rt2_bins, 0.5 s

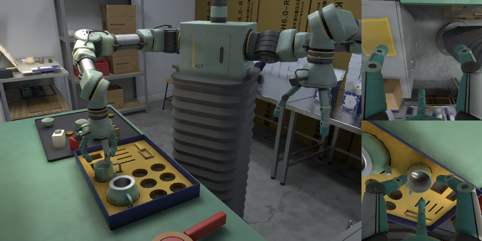R 557 -178 987, 0 0 -100, -51 -86 0, 69, tips 0 -43 146, 37 22 147, -37 21 147. L 376 405 1180, 0 0 -100, 0 -100 0, 142, tips 0 82 147, 71 -41 147, -71 -41 147. Base. Camera 1157 428 1456, -82 -43 -38, -47 88 0

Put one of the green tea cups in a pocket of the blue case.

0 71 56 137 128 128 119 130 128 128 128 128 128 128 128 128 128 128 128 128 128 128 128 0 128 128 128 128 128 128 128 128 128 128 128 128
